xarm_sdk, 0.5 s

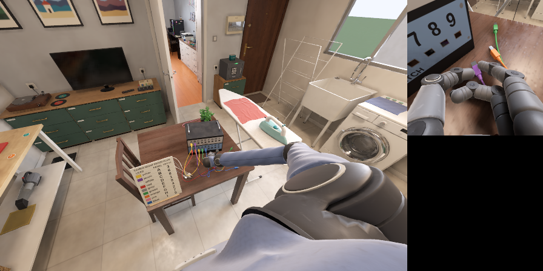R 704 -565 761, 39 -66 -63, -91 -39 -16, 0, tips 0 -12 166, 15 14 176, -15 -25 119. Base. Camera 124 -52 1737, 61 -39 -69, -54 -84 0
arm.set_servo_cartesian([703.8, -565.3, 760.7, -166.0, -49.2, -77.5])
arm.set_gripper_position(0)
arm.move_thumb(0.0, -12.4, 165.6)
arm.move_index(15.2, 14.1, 176.4)
arm.move_middle(-15.2, -25.0, 119.4)
base.move(0.0, 0.0, 0.0)

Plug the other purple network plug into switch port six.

arm.set_servo_cartesian([703.4, -565.7, 757.6, -166.4, -49.2, -77.2])
arm.move_thumb(0.0, -3.0, 160.3)
arm.move_index(15.2, 0.5, 171.5)
arm.move_middle(-15.2, -25.3, 119.5)
